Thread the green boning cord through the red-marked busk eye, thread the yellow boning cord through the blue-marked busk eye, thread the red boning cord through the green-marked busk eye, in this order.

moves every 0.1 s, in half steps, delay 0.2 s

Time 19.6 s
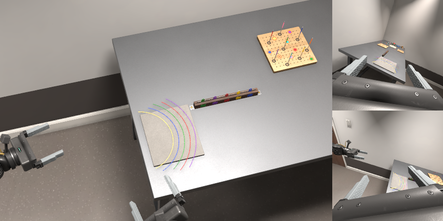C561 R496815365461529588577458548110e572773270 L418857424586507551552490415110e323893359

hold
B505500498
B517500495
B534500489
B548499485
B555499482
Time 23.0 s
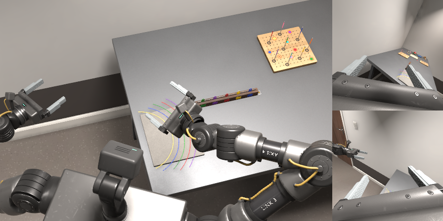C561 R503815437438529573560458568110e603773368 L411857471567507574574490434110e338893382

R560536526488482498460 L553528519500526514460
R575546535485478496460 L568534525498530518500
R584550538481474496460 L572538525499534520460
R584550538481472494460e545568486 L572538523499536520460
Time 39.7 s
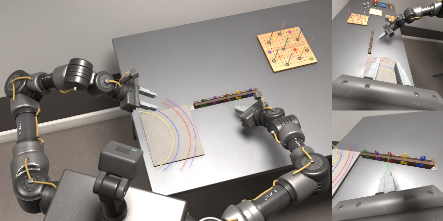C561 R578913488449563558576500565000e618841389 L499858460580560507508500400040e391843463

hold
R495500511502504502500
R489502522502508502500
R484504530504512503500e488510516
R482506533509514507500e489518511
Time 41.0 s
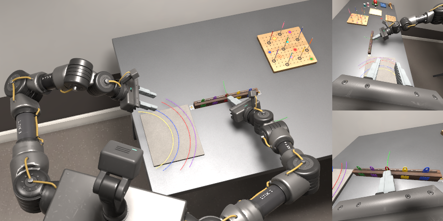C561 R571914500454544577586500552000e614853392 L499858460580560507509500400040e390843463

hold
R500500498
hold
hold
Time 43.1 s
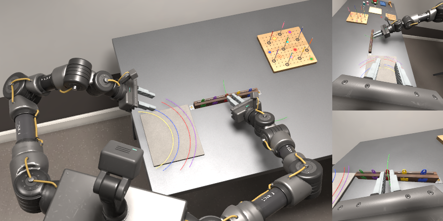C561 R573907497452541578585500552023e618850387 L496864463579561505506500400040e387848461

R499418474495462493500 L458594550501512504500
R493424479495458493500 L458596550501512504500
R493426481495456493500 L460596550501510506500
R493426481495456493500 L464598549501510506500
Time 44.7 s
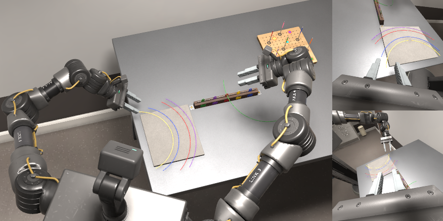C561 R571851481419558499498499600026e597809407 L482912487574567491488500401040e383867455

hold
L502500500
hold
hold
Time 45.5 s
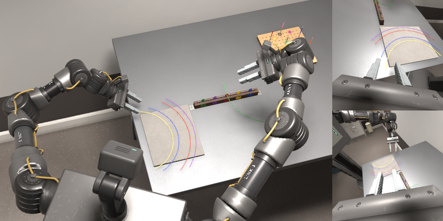C561 R570848480419559493492500600026e594809409 L484913487574567490487500401027e385867456

L528526496500506500500
L520526497
L510522497
L506518497
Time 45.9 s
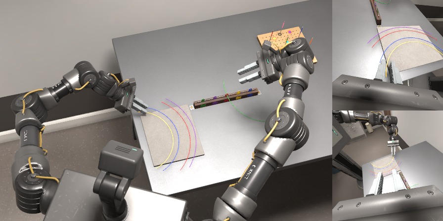C561 R571848480419559493492500600026e594808409 L490918486573567487483500401013e391869457

L502510500
hold
L500502500500500500487
hold
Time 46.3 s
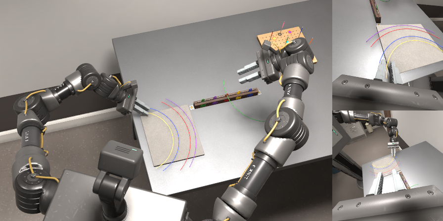C561 R570847480419559493492500600026e594808409 L491920486573567487483500401013e392870457

hold
hold
L500498500
L498492500500498502500
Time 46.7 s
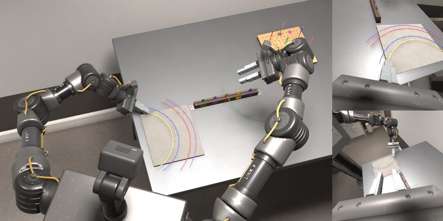C561 R570848480419559493492500600026e594808409 L491920486574567487483500401000e391870456

L491490505500496502500
L479492511500490500500
L472498514500488500500
L473500512500488500500
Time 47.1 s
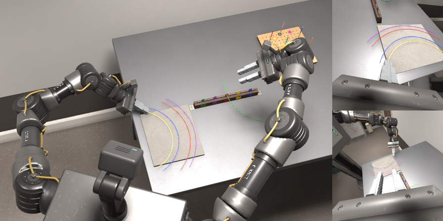C561 R571848480419559493492500600026e594808409 L489919487573567489486500401000e390870456

L481500509500492500513
hold
hold
hold
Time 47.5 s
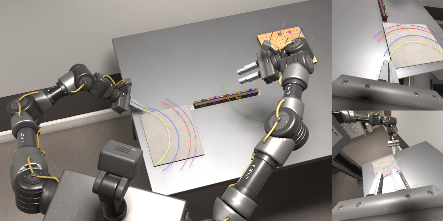C561 R570848480419559493492500600026e594808409 L485919489574567494492500400013e386871455

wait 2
L494506501500498500500
L490512499500496500487
L490512499
hold
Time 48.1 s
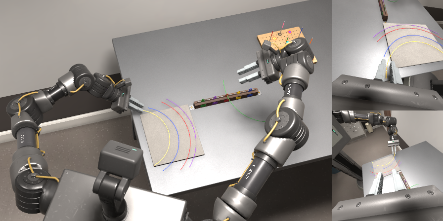C561 R571848480419559493492500600026e594808409 L485920489574567494492500400013e385871454

hold
L500496498500498500500
L500478498
L499452494
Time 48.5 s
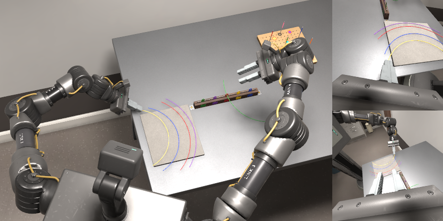C561 R570848480419559493492500600026e594808409 L484921489574567495493500400000e384872454

L498420488500500498500
L499400478
L495388464499502496500
L494386452499502494500
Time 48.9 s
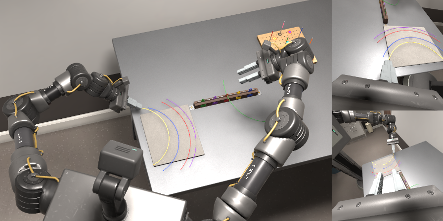C561 R570848480419559493492500600026e594808409 L484910487575567496495500400000e381866455

L490392439499502492500
L487398431499500492500
L483408419499500492500
L482414410499500492500
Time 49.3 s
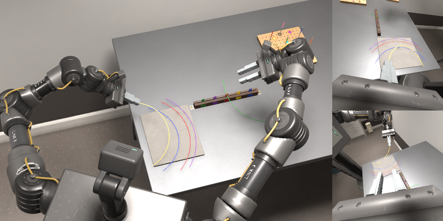C561 R570848480419559493492500600026e594808409 L482889478577564495494500400000e375860454

L479422404499502492500
L479426400499502492500
L481430398499502492500
L488434395499502492500
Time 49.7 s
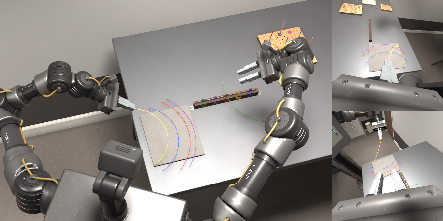C561 R570848480419559493492500600026e594808409 L479873461580560496495501400000e367855452

L511444400499500494500
L539458416
L571476471498496498500
L590490529498494498500
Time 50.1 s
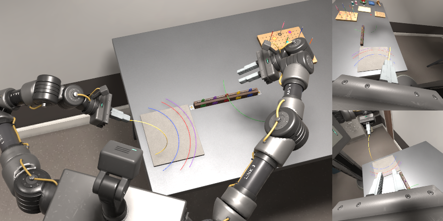C561 R570847480419559493492500600026e594808409 L478861442583556496495501400000e368848454

L598498568498492500500e593500536
R496500501 L599500578500494500500
R484502498501500504500 L599498580502492500500
R469506496499500510500 L599500578502492500500
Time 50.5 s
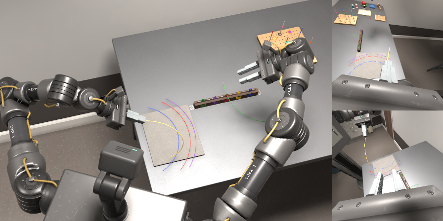C561 R571848480419559493492500600026e594808409 L495859447583556499499500400000e387847461

R453510494498500516500 L599500578502492500500
R443512495498500518500 L599500580500492500500
R433512495499500522500 L597500578500490498500
R427514493499500524500 L590498575
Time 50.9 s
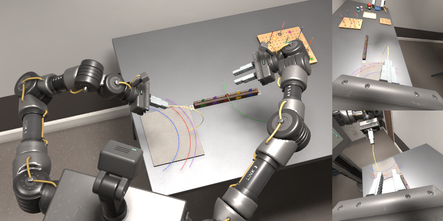C561 R564849479415553493492500600026e597810408 L513859461583556502503500400000e404847465

R429518493499500522500 L577490563502492500500
R437520494498500518500 L557482547
R451526494 L532484528
R463528495 L512492513
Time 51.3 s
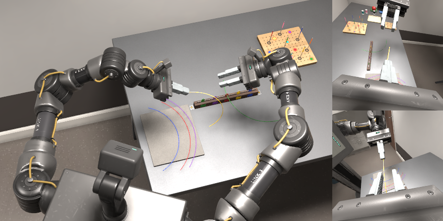C561 R551852478409540492491500600026e601817406 L530858474582556506507500400000e418843465

R473524497500500502500
R480520499
R490512499
hold
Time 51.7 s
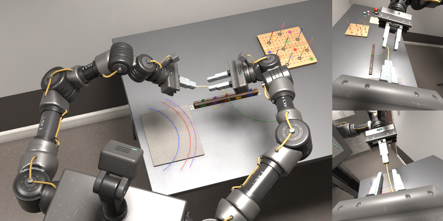C561 R544857477407537492491500600026e602821407 L533857476582556507508500400000e420842465

hold
hold
hold
hold
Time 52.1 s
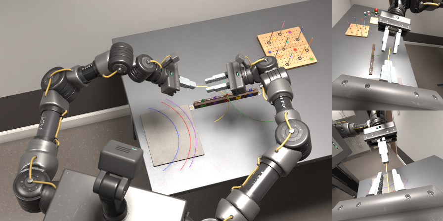C561 R543858477407537492491500600026e602821407 L533857476582556507508500400000e420842465

hold
hold
hold
hold
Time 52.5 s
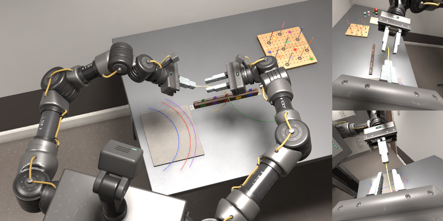C561 R543858477407537492491500600026e602821407 L533857476582556507508500400000e420842465

hold
hold
hold
hold
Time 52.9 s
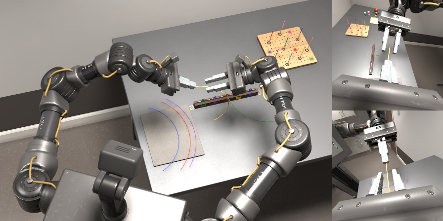C561 R543858477407537492491500600026e602821407 L533857476582556507508500400000e420842465

hold
hold
hold
hold
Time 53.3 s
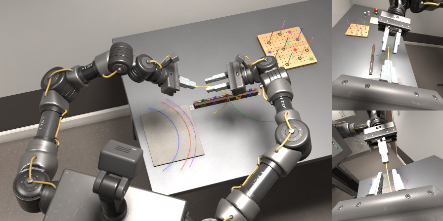C561 R543858477407537492491500600026e602821407 L533857476582556507508500400000e420842465

hold
hold
hold
hold
